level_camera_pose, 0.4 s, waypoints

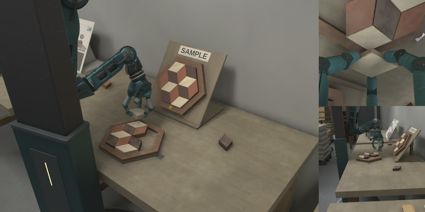R -113 671 1092, -14 98 12, -82 -18 54, 47, tips 0 -32 152, 27 15 152, -28 16 152. Base. Camera 747, -2 51 86, 100 4 0
R472668523486598512418482554047t500500500i500500500m500500500 B500500500

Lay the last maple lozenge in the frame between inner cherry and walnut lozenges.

R477668500484598514425478562032t500508498i490495496m511493496
